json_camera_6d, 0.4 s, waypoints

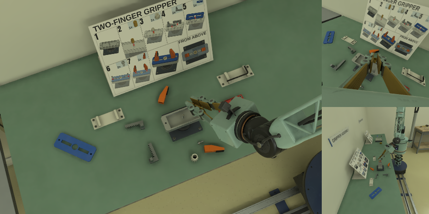R 112 -10 1184, -53 -26 81, 70 -67 25, 13. Base. Camera 1244, -1 -37 -93
{"arm": {"position": [0.112, -0.010, 1.184], "rotation": [-0.475, -0.699, -0.535, 0.704, -0.666, 0.245], "gripper": 0.013}, "base": [0.000, 0.000, 0.000]}

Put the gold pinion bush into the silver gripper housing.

{"arm": {"position": [0.083, 0.015, 1.192], "rotation": [-0.513, -0.652, -0.558, 0.622, -0.730, 0.282], "gripper": 0.000}, "base": [0.000, 0.000, 0.000]}
